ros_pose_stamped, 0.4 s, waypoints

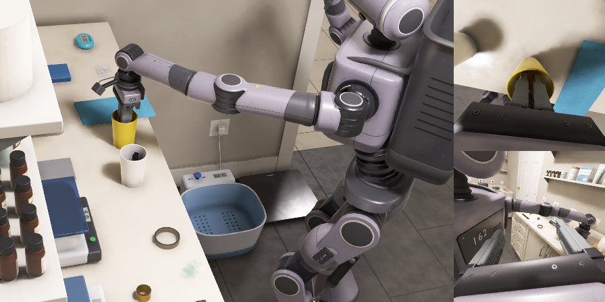R 303 -112 391, -19 98 -7, 92 20 33, 94. L 629 349 83, 3 3 -100, 76 -65 0, 11. Camera -231 1797 1374, 27 -73 -63, -89 -44 12
right_pose: {position: {x: 0.3028, y: -0.1118, z: 0.3907}, orientation: {x: -0.362, y: -0.635, z: -0.516, w: 0.446}}
right_gripper: {position: 0.0940}
left_pose: {position: {x: 0.6291, y: 0.3487, z: 0.0833}, orientation: {x: -0.909, y: -0.416, z: -0.019, w: 0.006}}
left_gripper: {position: 0.0111}

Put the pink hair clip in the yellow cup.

right_pose: {position: {x: 0.3028, y: -0.1119, z: 0.3906}, orientation: {x: -0.362, y: -0.635, z: -0.516, w: 0.446}}
left_pose: {position: {x: 0.6291, y: 0.3484, z: 0.0628}, orientation: {x: -0.909, y: -0.416, z: -0.020, w: 0.007}}
left_gripper: {position: 0.0072}
